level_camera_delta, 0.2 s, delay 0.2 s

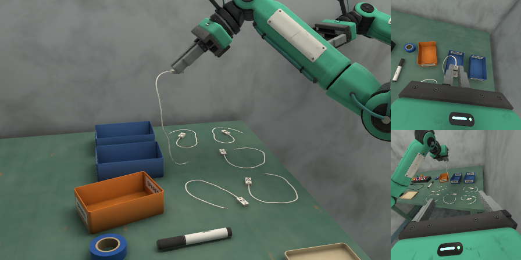R 323 219 1207, -83 25 -50, -51 2 86, 110. L -37 220 926, -74 65 -17, -24 -1 97, 12. Camera 470, 0 37 93, 100 0 0

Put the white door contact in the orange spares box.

R500500500 L469457446500498501488
